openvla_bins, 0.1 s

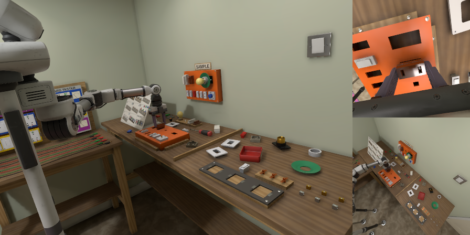R -105 40 1386, 13 96 26, 81 -25 53, 57. Base. Camera 465, -13 -96 -26

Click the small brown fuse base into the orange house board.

128 130 128 128 128 128 104 128 128 128
